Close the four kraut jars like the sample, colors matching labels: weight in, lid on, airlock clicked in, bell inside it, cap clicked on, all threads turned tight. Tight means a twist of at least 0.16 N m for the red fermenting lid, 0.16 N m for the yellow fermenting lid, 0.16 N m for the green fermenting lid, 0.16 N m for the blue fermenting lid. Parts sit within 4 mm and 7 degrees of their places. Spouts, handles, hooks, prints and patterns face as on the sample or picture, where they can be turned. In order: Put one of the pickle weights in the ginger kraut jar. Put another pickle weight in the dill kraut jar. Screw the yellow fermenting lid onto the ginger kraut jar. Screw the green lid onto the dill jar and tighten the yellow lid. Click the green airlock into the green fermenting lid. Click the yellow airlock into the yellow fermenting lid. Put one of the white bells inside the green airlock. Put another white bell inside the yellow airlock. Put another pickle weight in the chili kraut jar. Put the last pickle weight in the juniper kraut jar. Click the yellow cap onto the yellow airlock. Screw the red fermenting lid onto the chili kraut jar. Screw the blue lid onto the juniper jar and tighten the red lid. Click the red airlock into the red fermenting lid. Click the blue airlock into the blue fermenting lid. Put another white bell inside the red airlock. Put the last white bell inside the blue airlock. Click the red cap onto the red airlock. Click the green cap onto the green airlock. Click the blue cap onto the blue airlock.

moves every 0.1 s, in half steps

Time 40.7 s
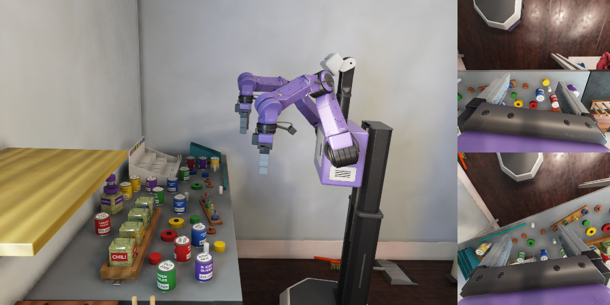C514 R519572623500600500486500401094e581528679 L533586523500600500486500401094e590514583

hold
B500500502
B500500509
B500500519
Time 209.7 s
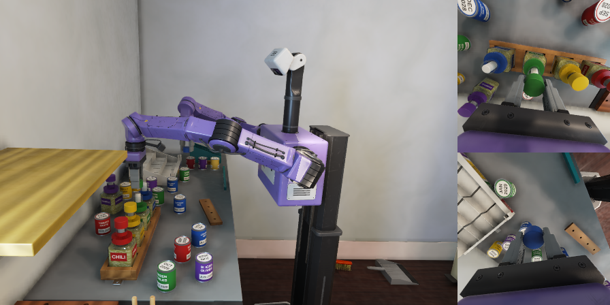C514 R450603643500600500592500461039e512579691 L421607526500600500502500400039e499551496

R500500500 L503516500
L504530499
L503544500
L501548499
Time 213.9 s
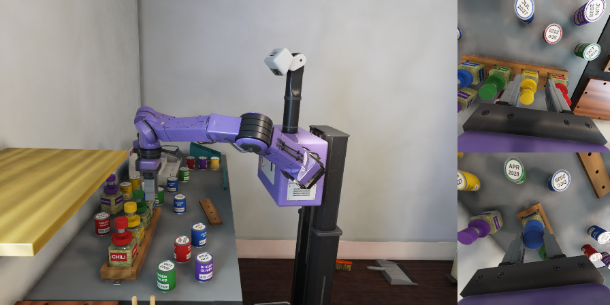C514 R422606558501600501597499477039e475574618 L441604497500600500502500400050e518541465

R487500466
hold
hold
hold
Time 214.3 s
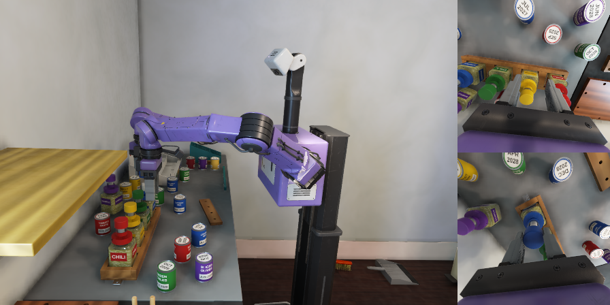C514 R420606554500600500597500478039e476572612 L442604497500600500502500400050e519541465

hold
hold
R500516500
R500532500
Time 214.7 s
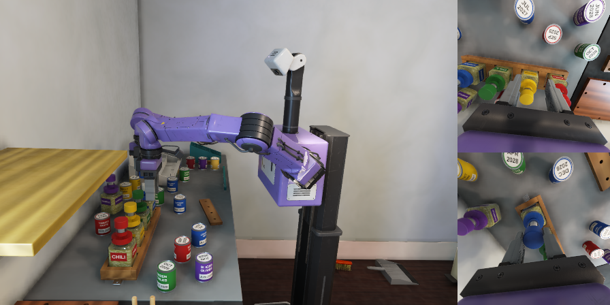C514 R420607553500600500597500477039e476573612 L442604497500600500502500400050e519541465

R500544500
R500548500
R500544500
R500540500
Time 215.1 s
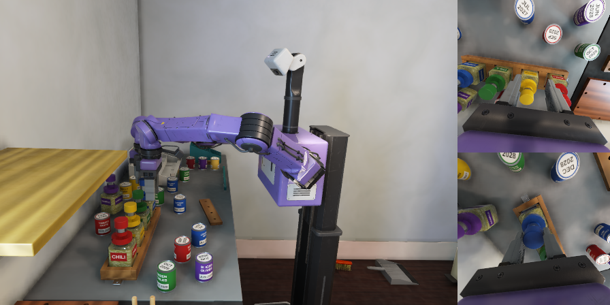C514 R420615553500600500597500478039e476578613 L441604497500600500502500400050e519541465

R500534500
R500530500
R500530500
R500526500
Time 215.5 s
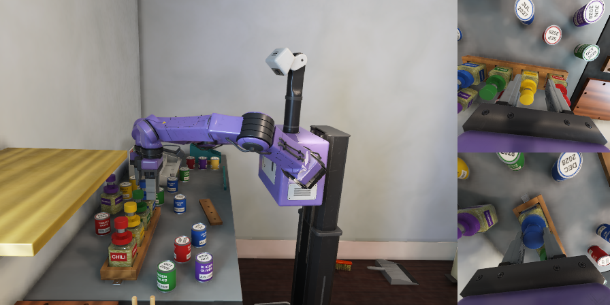C514 R420616553499600500597501477039e476579614 L442604497500600500502500400050e519541465

R500512500
R500498500 L494502500
R500496500
hold
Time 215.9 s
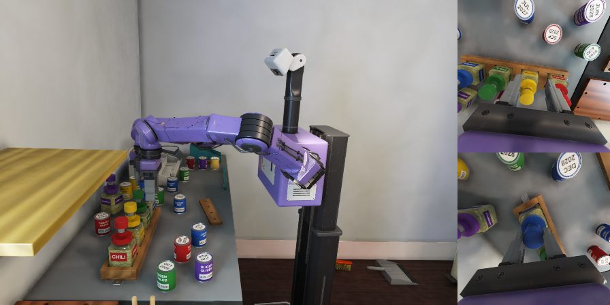C514 R420616553500600500597500477039e476579614 L441604497500600500502500400050e519541465

hold
hold
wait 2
R501498499500500500510
R501500499500500500511
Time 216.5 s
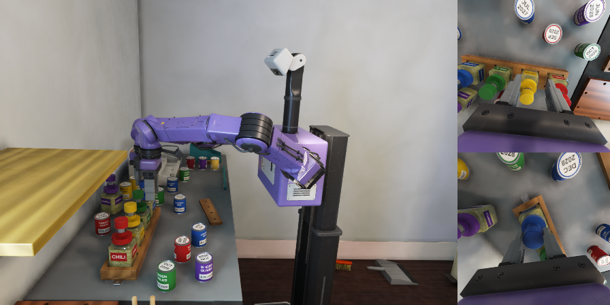C514 R420616553500600500597500477040e476579614 L441604497500600500502500400050e519541465

hold
R501498499
R500486500
R500468503
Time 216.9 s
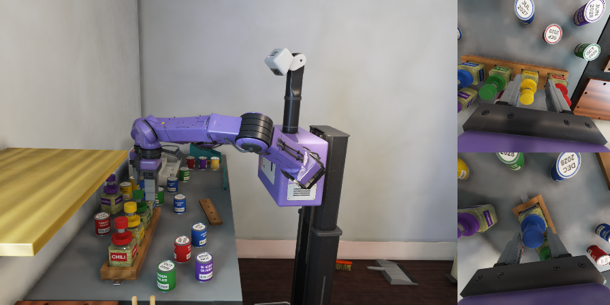C514 R420616553500600500597500478050e476578613 L441604497500600500502500400050e519541465

R506446503
R517430503
R548430505
R580436507
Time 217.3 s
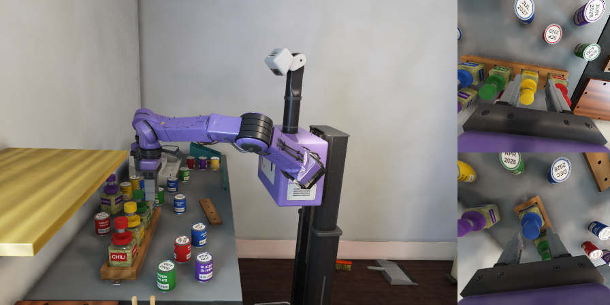C514 R423605553500600500597500477050e476573615 L441604497500600500502500400050e519541465

R609448511
R621456513
R623464512
R616468510
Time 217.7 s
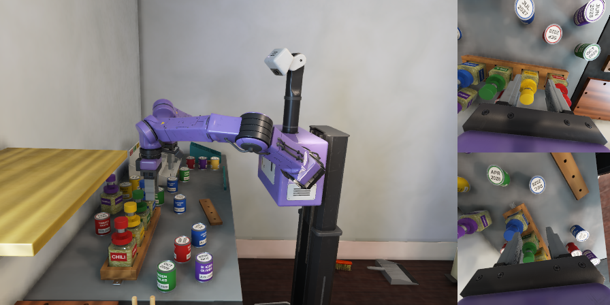C514 R442597555499600500597501478050e475572626 L441604497500600500502500400050e519541465

R595476508e502490534
R569482507e502486523
R539490504e502488514
R518496502
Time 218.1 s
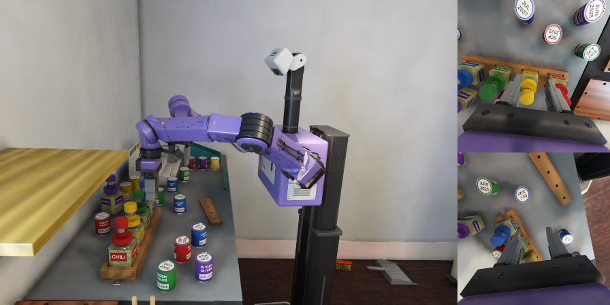C514 R455594556500600500597500477050e475571631 L441604497500600500502500400050e519541465

hold
hold
hold
hold
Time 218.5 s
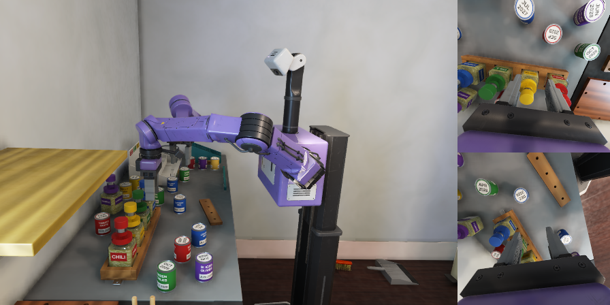C514 R455594556500600500597500477050e475570631 L441604497500600500502500400050e519541465

hold
hold
hold
hold
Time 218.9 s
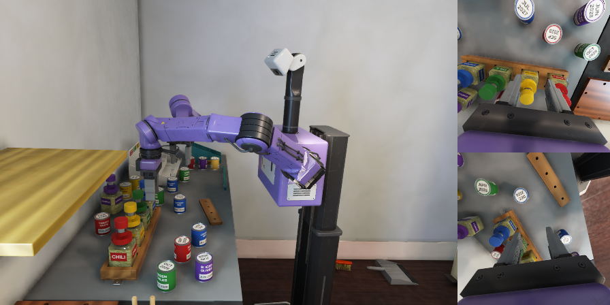C514 R455594556500600500597500477050e475570631 L441604497500600500502500400050e519541465

done
